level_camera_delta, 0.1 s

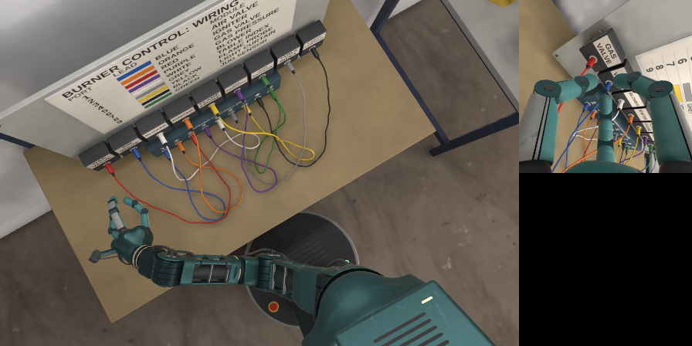R -357 1021 48, -46 35 82, 67 -47 58, 25, tips 0 -21 152, 18 10 152, -18 10 152. Base. Camera 1281, 0 99 13, 100 0 0

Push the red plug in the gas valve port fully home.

done
